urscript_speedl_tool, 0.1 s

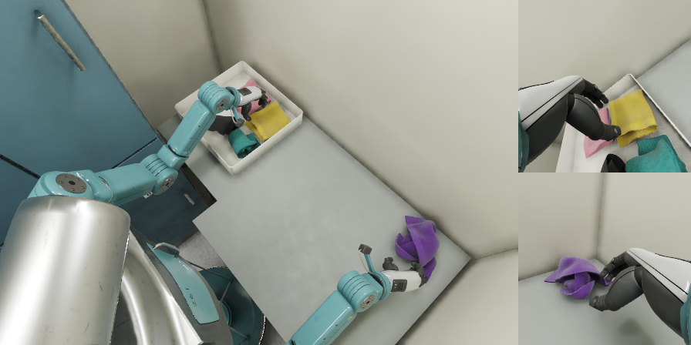R 338 870 120, 33 80 51, 93 -17 -33, 45, tips 15 17 125, 21 76 125, 4 77 125. L -67 805 614, 9 99 10, -67 14 -73, 52, tips 15 -13 124, 21 -80 125, 4 -80 125. Base. Camera 1744, -6 90 43, 100 7 0

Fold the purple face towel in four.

speedl(in_tool([-0.049, 0.068, 0.000, -0.40, 0.54, 0.68]), a=5) # right
rq_move(137) # right
set_thumb([0.000, 0.000, 0.000]) # right
set_index([0.000, 0.000, 0.000]) # right
set_middle([0.000, 0.000, 0.000]) # right
speedl(in_tool([0.000, 0.000, 0.000, 0.00, 0.00, 0.00]), a=5) # left
rq_move(118) # left
set_thumb([0.000, 0.000, 0.000]) # left
set_index([0.000, 0.000, 0.000]) # left
set_middle([0.000, 0.000, 0.000]) # left
set_base([0.000, 0.000, 0.00])
